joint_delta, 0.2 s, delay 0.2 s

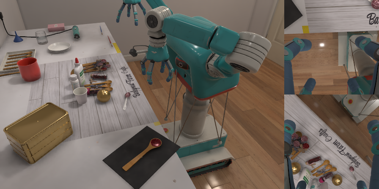R joints 154 55 -90 92 140 -101 -19, 376 -105 268, 0 1 -100, 0 100 1, 126, tips 0 -73 123, 72 0 123, 0 72 123, -72 0 123. L joints 149 86 -104 114 -52 97 7, 391 288 169, -1 0 -100, 68 -73 -1, 86, tips 0 53 124, 47 0 123, 0 -47 123, -47 0 124. Torso joints 167. Camera 656 960 599, -24 -78 -58, -95 30 0

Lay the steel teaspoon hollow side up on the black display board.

R512628495594505469480500 L494425424459487411816471t500487500i482500500m500518500r518500500
